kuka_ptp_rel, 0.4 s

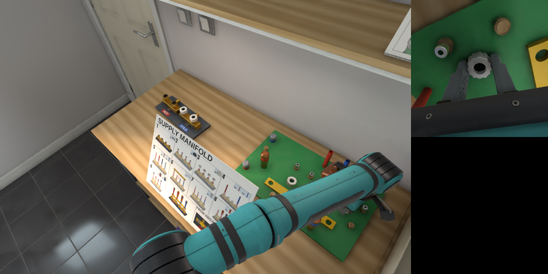R joints 14 12 95 0 73 -100, 744 -174 24, 0 0 -100, -100 8 0, 33. Base. Camera 269 -177 833, 32 54 -78, 76 -64 -13

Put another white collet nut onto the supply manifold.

PTP_REL {A1 -0.15, A2 -0.55, A3 -1.84, A4 0.06, A5 2.52, A6 0.15}
GRIP(22.9)
